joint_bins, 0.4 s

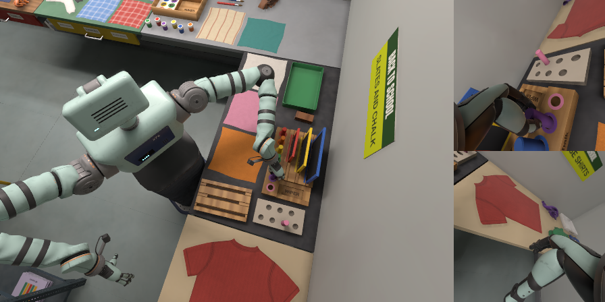R joints 9 135 -27 140 74 -26 76, 345 -364 173, -12 0 -99, 99 0 -12, 81, tips 13 -10 103, 18 89 104, 3 90 105. L joints 39 83 -47 122 61 -68 85, 467 327 85, 1 0 -100, -100 -7 -1, 15, tips 13 -24 104, 17 -53 105, 3 -52 105. Torso joints 242. Base. Camera 546 46 1049, -30 19 -93, 66 75 -6

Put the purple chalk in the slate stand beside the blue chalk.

128 128 129 128 128 128 128 255 128 128 128 128 128 128 128 128 128 125 124 127 125 123 130 128 3 128 128 128 128 128 128 128 128 128 128 128 128 128
